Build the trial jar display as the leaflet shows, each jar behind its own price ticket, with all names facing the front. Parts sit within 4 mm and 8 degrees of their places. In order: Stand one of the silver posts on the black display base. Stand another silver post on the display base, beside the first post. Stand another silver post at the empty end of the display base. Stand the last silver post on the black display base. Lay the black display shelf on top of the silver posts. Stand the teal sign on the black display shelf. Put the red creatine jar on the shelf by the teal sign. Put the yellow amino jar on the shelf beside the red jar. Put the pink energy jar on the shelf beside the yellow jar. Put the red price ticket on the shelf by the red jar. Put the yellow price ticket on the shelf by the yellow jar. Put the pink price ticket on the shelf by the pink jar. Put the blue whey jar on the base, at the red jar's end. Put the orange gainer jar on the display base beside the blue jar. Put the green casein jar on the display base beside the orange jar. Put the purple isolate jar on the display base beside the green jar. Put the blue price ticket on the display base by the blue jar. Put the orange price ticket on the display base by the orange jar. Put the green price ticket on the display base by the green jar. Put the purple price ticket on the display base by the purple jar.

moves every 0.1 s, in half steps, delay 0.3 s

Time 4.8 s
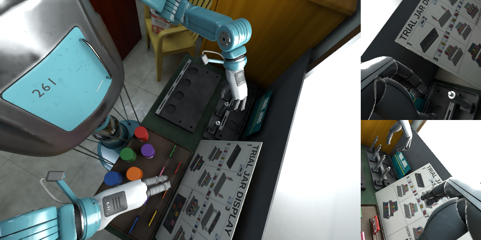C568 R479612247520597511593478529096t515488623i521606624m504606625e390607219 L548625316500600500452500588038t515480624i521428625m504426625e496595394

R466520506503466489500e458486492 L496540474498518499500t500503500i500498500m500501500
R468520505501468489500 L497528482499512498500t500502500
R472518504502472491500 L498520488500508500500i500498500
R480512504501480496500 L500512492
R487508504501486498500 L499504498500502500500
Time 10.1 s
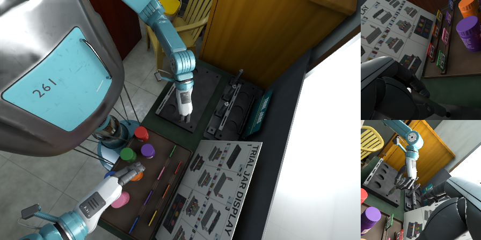C568 R466620250524594524567466566096t515488623i521606624m504606625e372600214 L509652315500600500474500597010t515465624i521440625m504440625e475605404

L499518504
L501516502
L498516501
L498514501
L500508500
hold
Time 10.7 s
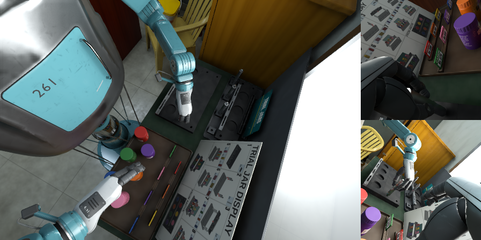C568 R466620250524594524567466566096t515488623i521606624m504606625e372600214 L509655316499600499474501597010t515465624i521440625m504440625e474605404

hold
L500502500t500493498i500505499m500503499
Lt500498500i500502500m500501500
Lt500501500i500499500m500499500
Lt500501500i500498500
Lt500501500i500497500m500498500
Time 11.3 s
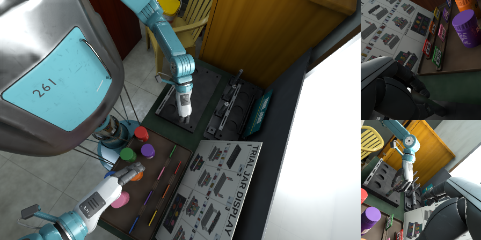C568 R466620250524594524567466566096t515488623i521606624m504606625e372600214 L509657316499600499474501597010t515465624i521440625m504440625e474605404

Lt500502500i500497500m500497500
Lt500506500i500495500m500494500
Lm500496500
Lm500497500
hold
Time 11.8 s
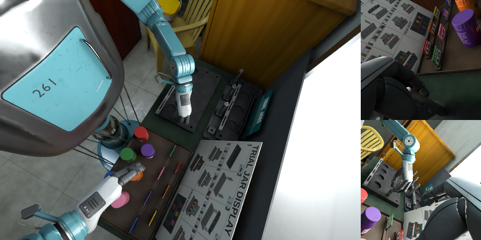C568 R466620250524594524567466566096t515488623i521606624m504606625e372600214 L509657316499600499474500597015t515467624i521437626m504438625e474605404

L500496500t500502500i500499500m500498500
L500480500t500505500i500496500m500495500e499500498
L500462500
L500446500m500497500
L504438501
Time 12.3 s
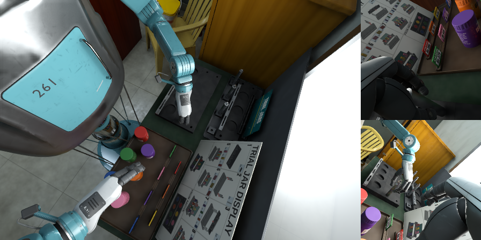C568 R466620250524594524567466566096t515488623i521606624m504606625e372600214 L509657316499600499474500597026t515473624i521433626m504432625e474605404

L518446503
L536460508
L563476516
L586490522
L597498525
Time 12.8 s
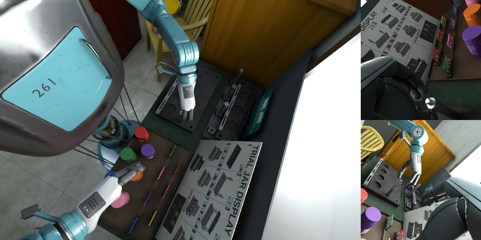C568 R466620250524594524567466566096t515488623i521606624m504606625e372600214 L511643316499600499474501597033t515477624i521429626m504429625e477603405

L602500526501500498500
L604502527
L602502526
L593502524
L582502521
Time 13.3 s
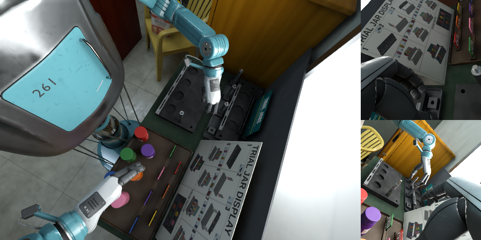C568 R466620250524594524567466566096t515488623i521606624m504606625e372600214 L535641322499600500475500597033t515477624i521429626m504429625e487597403

L559502516
L538500509
L518500505
hold
L500500500
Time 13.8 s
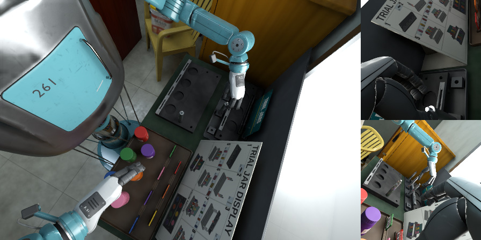C568 R466620250524594524567466566096t515488623i521606624m504606625e372600214 L556641328499600500475500597033t515477624i521429626m504429625e497593396

hold
L500502500
L500514500
L498528501t500497500i500503500m500503500
L498542501t500496500m500501500
L498550501t500492499i500505499m500502500
L499554498t500499500i500502500
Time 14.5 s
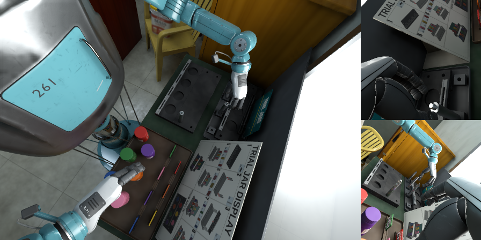C568 R466620250524594524567466566096t515488623i521606624m504606625e372600214 L558642328500600500474500597033t515477624i521429626m504429625e498593394

L500552500i499500500m500502500
L500540500i500499500
L500526500
L498512501
L498504501
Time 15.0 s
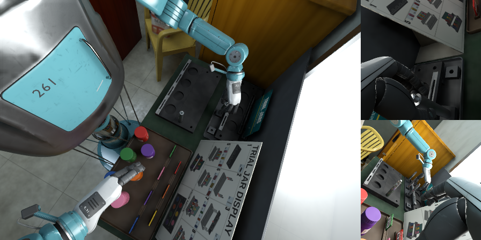C568 R466620250524594524567466566096t515488623i521606624m504606625e372600214 L558655328500600500474500597026t515473624i521433625m504431625e496597391

hold
Lt500497500i500502500m500503500
Lt500495500i500508500m500505500
Lt500495500i500509500m500505500
Lt500495500i500504500m500505500
Lt500496500i500504500m500505500
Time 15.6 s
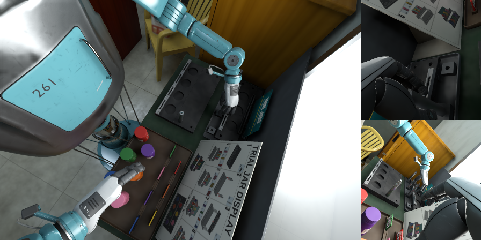C568 R466620250524594524567466566096t515488623i521606624m504606625e372600214 L557659328500600500474500597025t515473624i521433625m504434625e495598390

Lt500496500m500505500
Lt500499500i500501500m500500499
Lt500495498i500502499m500500499
Lt501491497i499505498m500501499
Lt501490497i499506498m500503499
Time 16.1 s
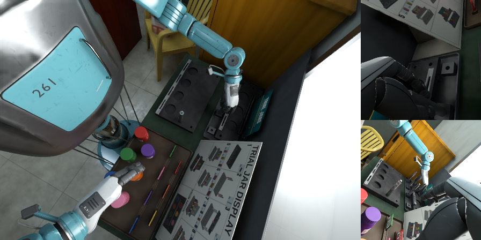C568 R466620250524594524567466566096t515488623i521606624m504606625e372600214 L557659328500600500474500597012t515468625i521441626m504440626e495598390

Lt501493498
L500498500t500495498i500505498
L502484499t500495499
L499470498
L490462495i500504499
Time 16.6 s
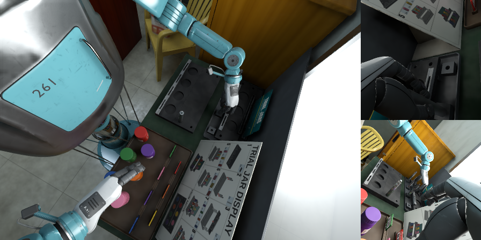C568 R466620250524594524567466566096t515488623i521606624m504606625e372600214 L558659328500600500474500597011t515466624i521441625m504440625e495598390

L478462490t501493498
L458468477t501492498
L435478465t501491497i499505498
L423486459i499506498m500503499
L418492456t500491497m500504499
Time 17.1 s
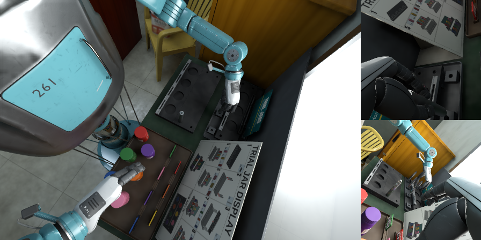C568 R466620250524594524567466566096t515488623i521606624m504606625e372600214 L554650326500600500474500597011t515466624i522442625m504440625e495597393

L415494455
L415496455
L425504460
L440512468
L460520479
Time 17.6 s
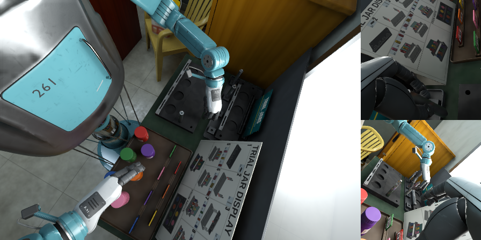C568 R466620250524594524567466566096t515488623i521606624m504606625e372600214 L533648315500600500474500597010t515466624i521442625m504440625e488600397

L481522491
L493514498
hold
L500500500
hold
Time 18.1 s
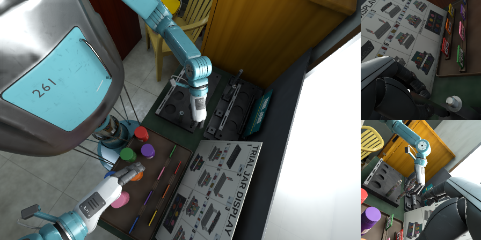C568 R466620250524594524567466566096t515488623i521606624m504606625e372600214 L522651309500600500474500597010t515466624i521442625m504440625e483605395

hold
L499504498497500497500
L499508498496500493500
L498514499
L500518500e488508495
L500520500
L500518500
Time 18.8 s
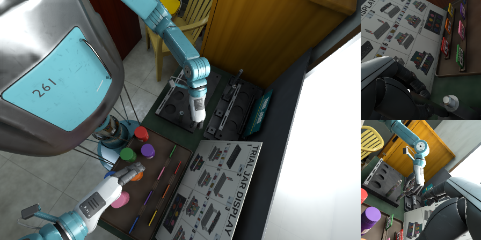C568 R466620250524594524567466566096t515488623i521606624m504606625e372600214 L521653309502600498474502597009t515466624i521442625m504440625e481605396

L500510500
hold
hold
Lt500494499i500504499m501503499
Lt500498500i500502500m500501500
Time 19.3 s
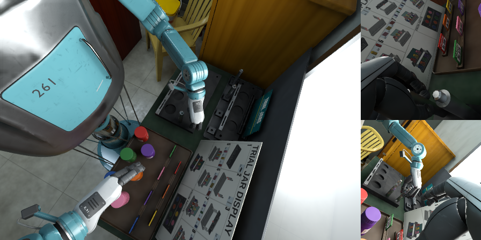C568 R466620250524594524567466566096t515488623i521606624m504606625e372600214 L521657309503600498474503597009t515466624i521442625m504440625e480607395

Lt500501500i500499500m500499500
L500502500i500498500m500498500
Lt500502500i500498500m500498500
Lt500502500i500497500m500497500
Lt500505500i500494500m500494500
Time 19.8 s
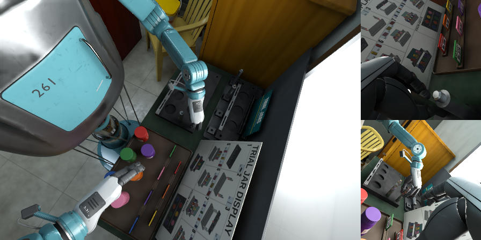C568 R466620250524594524567466566096t515488623i521606624m504606625e372600214 L521657309503600498474503597012t515467624i521441625m504440626e480607395

Lt500505500m500495500
hold
Li500498500
L500496500t500502500i500497500m500498500
L500482500t500505500i500495500m500496500
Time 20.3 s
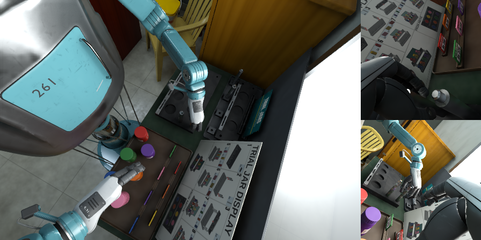C568 R466620250524594524567466566096t515488623i521606624m504606625e372600214 L521657309503600498474503597023t515472624i522435625m504433625e479607395

L502464499
L502446499
L502436501500498500500
L509444510500490500500
L520460517500482500500
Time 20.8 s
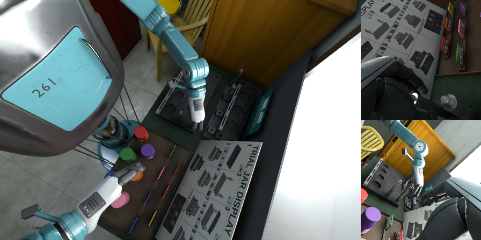C568 R466620250524594524567466566096t515488623i521606624m504606625e372600214 L521652309503600498474503597032t515477624i522430625m504430626e480606396

L528474523500472500500
L531486526501466502500
L530492524499464502500
L528496525500464500500
L534496529500464500500
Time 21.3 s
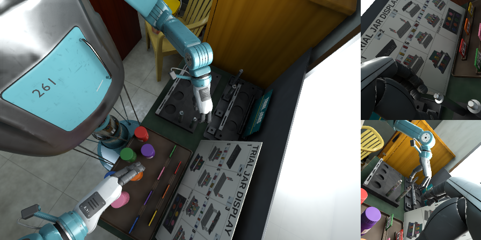C568 R466620250524594524567466566096t515488623i521606624m504606625e372600214 L526640313503600498459503591033t515478624i522429625m504429626e482604398

L540498534500464500500
L545498537500464500500
L547496538501464502500
L545496539501464502500
L545496537500464500500
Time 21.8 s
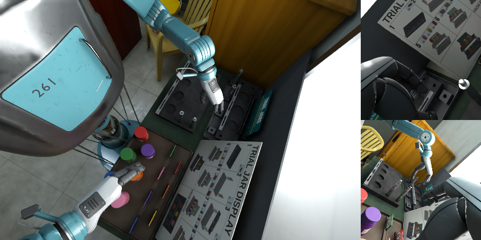C568 R466620250524594524567466566096t515488623i521606624m504606625e372600214 L534639320503600499434503575033t515478624i522429625m504429626e479605399

L545498537502464499500
L545496537502466499500
L545496539500466500500
L545496539500464500500
L543498537500464500500
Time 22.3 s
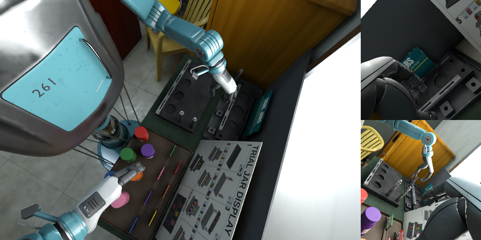C568 R466620250524594524567466566096t515488623i521606624m504606625e372600214 L548638331502600500411502546033t515478624i522429625m504429626e479606397

L544496535500464500500
L540498534501464502500
L536498531501464502500
L528500523502464499500
L522502518502466499500
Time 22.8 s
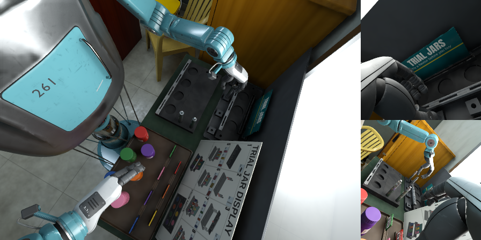C568 R466620250524594524567466566096t515488623i521606624m504606625e372600214 L560637341501600499401501514033t515478624i522429625m504429626e482606393

L528510523500470500500
L536516529500474500500
L525520522500480500500
L511516509500486500500
L501510504
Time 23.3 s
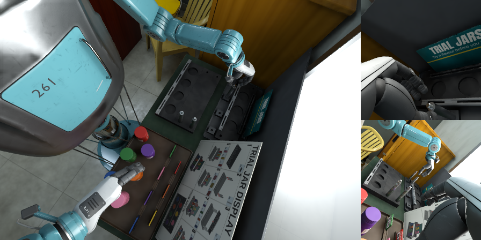C568 R466620250524594524567466566096t515488623i521606624m504606625e372600214 L568638348500600500401500483033t515478624i522429625m504429626e485607386

hold
L500502500502500499500
hold
hold
L498512499
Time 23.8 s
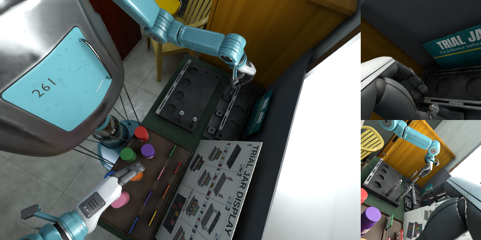C568 R466620250524594524567466566096t515488623i521606624m504606625e372600214 L570641350500600500403500475033t515478624i522429625m504429626e486607384

L496526499t500497500i500502500m500503500
L498542499i499501500m500502500
L500550500t501493499i499504499m500503499
L500554500t500500501i499500500m500501500
L500552500t500497500i500502500m500502500
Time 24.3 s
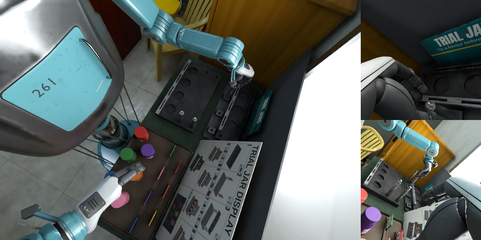C568 R466620250524594524567466566096t515488623i521606624m504606625e372600214 L570645350500600500403500475031t515477624i522430625m504430626e485607383

L498540501t500501501i500500501m500500501
L498526501m501500500
L500514500t500501500
hold
hold
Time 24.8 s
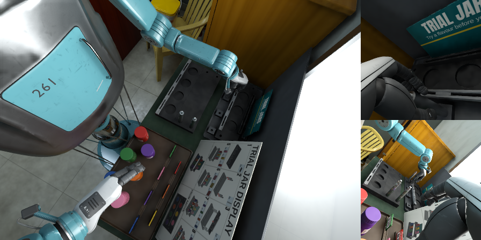C568 R466620250524594524567466566096t515488623i521606624m504606625e372600214 L570658350500600500403500475026t515473625i521432625m504432626e483609382

Lt500496500i500504500m499503500
Lt500495500i500506500m499505500
Lt500495500i500506500
Lt500495500i500506500m500505500
Lt500495500i500505500m500505500
Lm500505500
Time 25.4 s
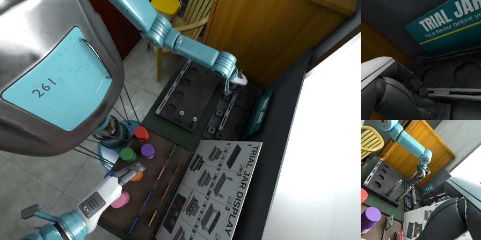C568 R466620250524594524567466566096t515488623i521606624m504606625e372600214 L570659350500600500403500475020t515471625i521436626m504435625e483609381

Lt500498499i500503499m500501499
Lt500494498i500505498m500501499
Lt500492497i500506498
Lt501491497
Lm500502499
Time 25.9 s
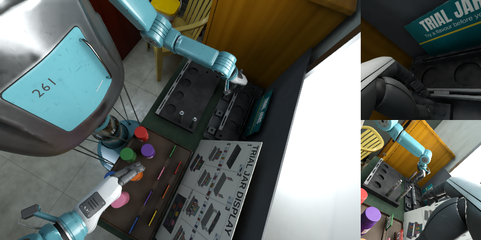C568 R466620250524594524567466566096t515488623i521606624m504606625e372600214 L570659350500600500403500475012t515468625i521441626m504440625e483609381

Lt501492498i500507498m500503499
hold
L500496500
L500484500t501493498i499505498
L499468502t501494498
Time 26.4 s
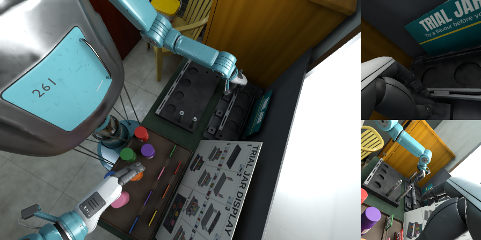C568 R466620250524594524567466566096t515488623i521606624m504606625e372600214 L570659350500600500403500475010t515466624i521441626m504440625e483609381

L493460511m501502499
L486460523t501493498
L472470544t501492498
L459480565t501491498i500506498m500503499
L450488578
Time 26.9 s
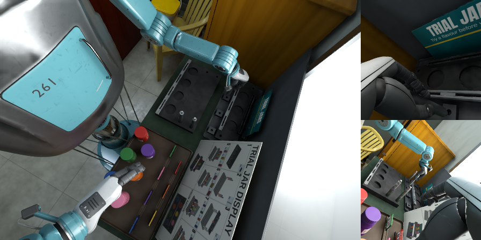C568 R466620250524594524567466566096t515488623i521606624m504606625e372600214 L569652351500600500403500475010t516466624i521442625m504440625e482609383

L446492583
L446494585t501491497e442484578
L448496583e443480574
L454504575e445480559
L460512562e450484542
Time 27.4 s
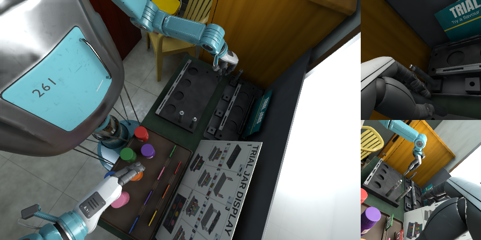C568 R466620250524594524567466566096t515488623i521606624m504606625e372600214 L556648370500600500403500475009t516465624i522442625m504440625e471609399

L474518539e465492523
L487522519e481498508
L496516507
hold
hold
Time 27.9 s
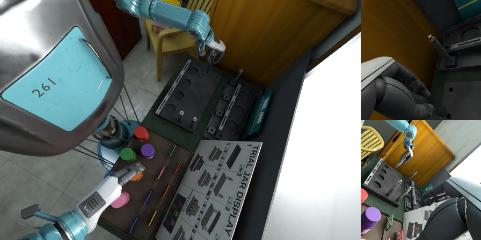C568 R466620250524594524567466566096t515488623i521606624m504606625e372600214 L546650386500600500403500475009t516465624i522442625m504440625e458604413

hold
L501506496502500499500
L500512494504498499500
L501516496
L499516498
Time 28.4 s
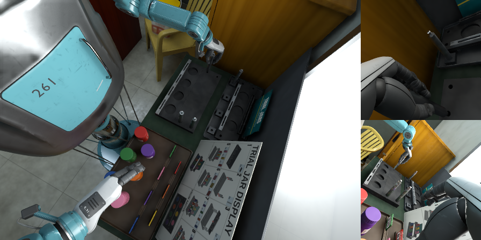C568 R466620250524594524567466566096t515488623i521606624m504606625e372600214 L546652386500600500403500475009t516465624i522442625m504440625e457604413

L500516500i499507498m501504498
L500516500
hold
hold
hold
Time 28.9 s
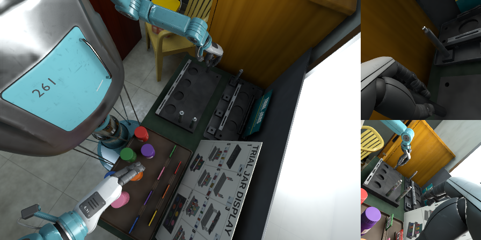C568 R466620250524594524567466566096t515488623i521606624m504606625e372600214 L546656386500600502403501474009t516465624i522442625m504440625e457606411

Lt501493498i499504498m500503499
Lt500498500i500501500m500501500
Lt500501500i500499500m500499500
Lt500501500i500499500m500498500
L501502502t500502500i500498500m500498500
Lt500502500i500497500m500498500
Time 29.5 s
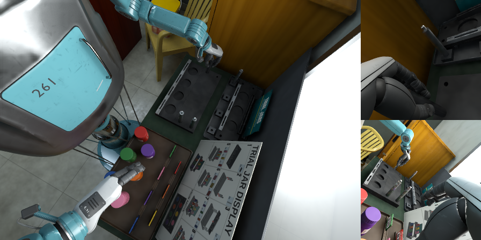C568 R466620250524594524567466566096t515488623i521606624m504606625e372600214 L546657386501600502403501474010t516466624i521442625m504440625e456606411

Lt500506500i500493500m500495500
Li500493500
hold
Lt500501500
L500496500t500502500i499498500m500498500
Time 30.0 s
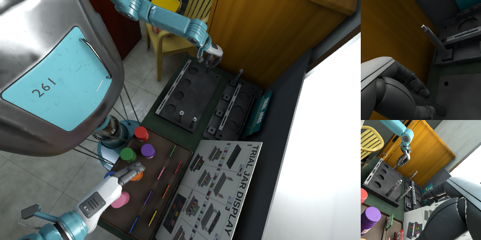C568 R466620250524594524567466566096t515488623i521606624m504606625e372600214 L546657386500600502403501474017t516469624i522438625m504437625e456606411

L500480500t500505500i499496500m500495500
L500464500
L500446500i500497500m500497500
L501438498
L517442493
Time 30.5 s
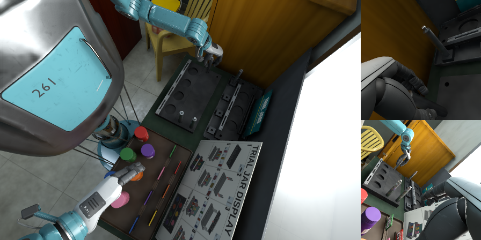C568 R466620250524594524567466566096t515488623i521606624m504606625e372600214 L546655386501600502403501474028t515474624i521432625m504432625e457606411

L538454486
L564470476
L586480468498500501500
L597484462
L597488462498502501500
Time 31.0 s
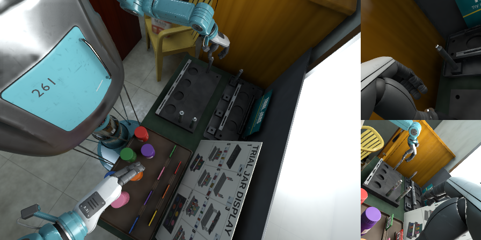C568 R466620250524594524567466566096t515488623i521606624m504606625e372600214 L550641384501600502403501474034t515478624i521429625m504429625e463604413

L590498464
L576508469498500499500
L552518478
L526522488
L508516498
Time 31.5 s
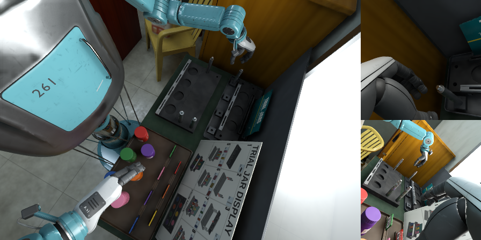C568 R466620250524594524567466566096t515488623i521606624m504606625e372600214 L574638375499600501403499475034t515478624i521429625m504429625e485601399

L502506499
hold
hold
L498514499
L498528499t500497500i500503500m500503500
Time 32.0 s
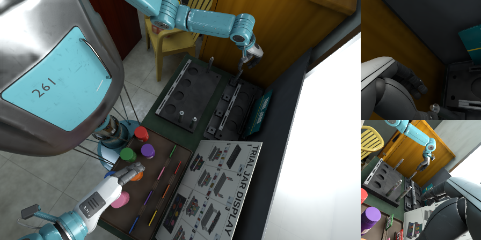C568 R466620250524594524567466566096t515488623i521606624m504606625e372600214 L582641372500600500403500474034t515478624i521429625m504429625e490600393

L498544499i500502500m500501500
L498552499t500493499i500504499m500502499
L498554501t499500500i500501500m500501500
L500550500t500497500i500503500m500502500
L500540500t500501501i500500501
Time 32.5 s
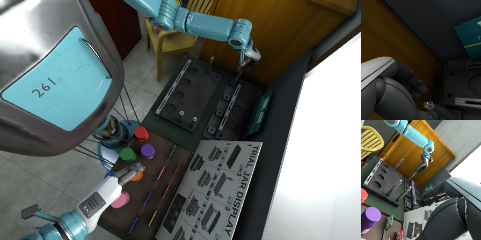C568 R466620250524594524567466566096t515488623i521606624m504606625e372600214 L581647372500600500403500474031t516476624i521431625m504430625e489601392

L500528500t500498500i500501500m500501500
Lt500501500i500499500
L500504500
hold
Lt500495500i500505500m500505500
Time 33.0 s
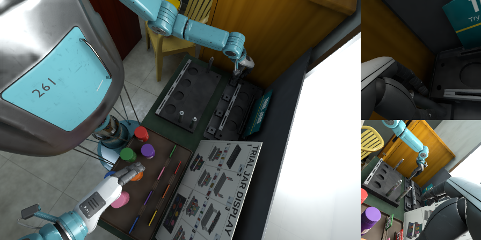C568 R466620250524594524567466566096t515488623i521606624m504606625e372600214 L581658372500600500403500474026t515474624i521433626m504432625e488603390

Lt500490500m500510500
Lt500493500i500505500m500507500
Li500506500m500505500
Lt500501500i500501500m500501500
Lt500497499i500502499m500501499
Lt500494498i500502499m500501499
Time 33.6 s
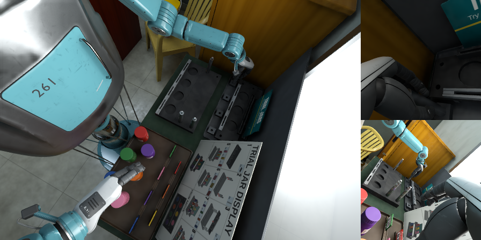C568 R466620250524594524567466566096t515488623i521606624m504606625e372600214 L581659372500600500403500474014t515467624i521437625m504439625e488603389

Lt500495498i500502499
Lt500496499m500502500
Lt500496499i500503499m500503499
Lt500494499i500504499
hold
